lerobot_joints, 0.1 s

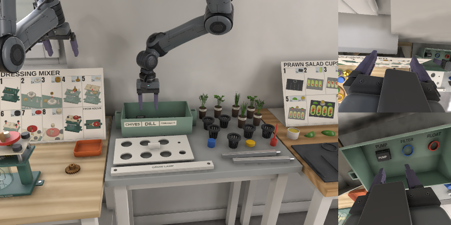R joints 35 19 -81 75 -57 -45 123, 339 -72 99, 1 0 -100, 8 -100 0, 55. L joints -21 6 -6 132 35 -91 -27, 357 271 333, 34 0 -94, 0 -100 0, 94. Torso joints 707. Base. Camera -758 -154 617, 89 -1 -45, 0 -100 1
{"right_j1.pos": 34.6, "right_j2.pos": 19.5, "right_j3.pos": -81.2, "right_j4.pos": 75.4, "right_j5.pos": -57.5, "right_j6.pos": -45.4, "right_j7.pos": 122.9, "right_grip.pos": 59, "left_j1.pos": -21.2, "left_j2.pos": 5.9, "left_j3.pos": -6.1, "left_j4.pos": 132.2, "left_j5.pos": 34.8, "left_j6.pos": -90.9, "left_j7.pos": -26.5, "left_grip.pos": 100, "t1.pos": 707.2, "forward.pos": 0.0, "left.pos": 0.0, "turn_left.pos": 0.0}

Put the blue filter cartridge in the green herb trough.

{"right_j1.pos": 32.5, "right_j2.pos": 27.8, "right_j3.pos": -80.8, "right_j4.pos": 85.2, "right_j5.pos": -58.5, "right_j6.pos": -46.0, "right_j7.pos": 124.5, "right_grip.pos": 59, "left_j1.pos": -21.2, "left_j2.pos": 5.9, "left_j3.pos": -6.2, "left_j4.pos": 132.1, "left_j5.pos": 34.8, "left_j6.pos": -90.7, "left_j7.pos": -26.5, "left_grip.pos": 100, "t1.pos": 707.7, "forward.pos": 0.0, "left.pos": -0.1, "turn_left.pos": 0.0}
